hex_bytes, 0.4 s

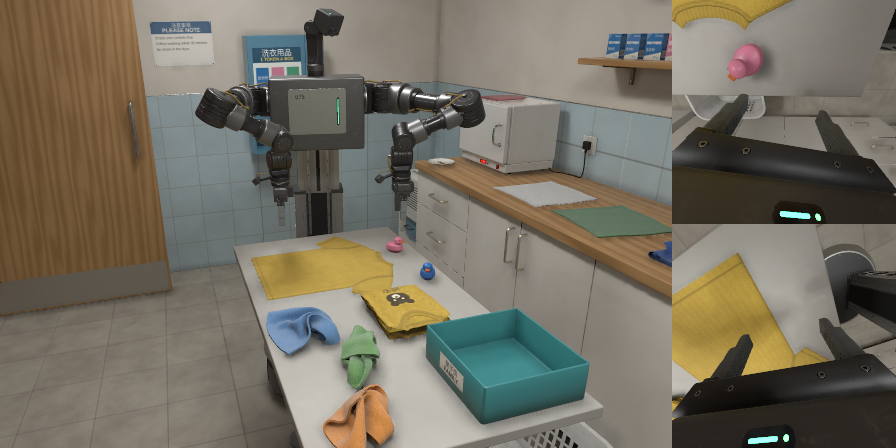R -203 605 1765, 0 100 0, -9 0 100, 94. L 222 613 1820, 0 100 0, -9 0 100, 95. Base. Camera 1533, -1 34 94, 100 2 0

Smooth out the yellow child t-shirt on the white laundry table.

9517138B07FC80275140FA858ED8758057FA77A3BB800800800
